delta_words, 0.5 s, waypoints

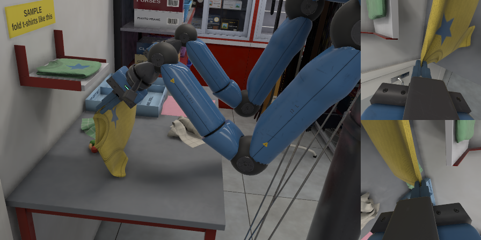R -126 357 1101, -71 69 14, -68 -72 13, 5. L -186 358 798, -71 69 14, 68 72 -13, 5. Base. Camera 1443, 3 43 90, 100 -7 0

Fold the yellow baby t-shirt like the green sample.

R right 5 up 27 away 14 tipaway 1 cw 1 tipleft 5 open 2 L left 3 up 27 away 15 tipaway 1 cw 2 tipleft 5 open 2 B500500500
